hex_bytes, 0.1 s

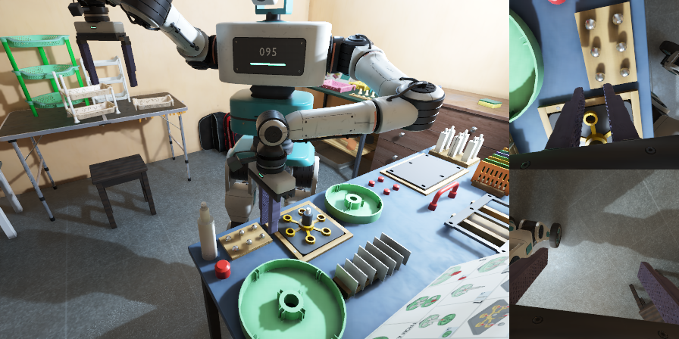R -447 176 856, 0 100 0, -98 0 21, 128. L 36 453 504, 0 100 1, -49 -1 87, 28. Base. Camera 517, 0 50 86, 100 0 0

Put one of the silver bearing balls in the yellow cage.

80080080080080080000082782B82D80B8077DFC88800800800
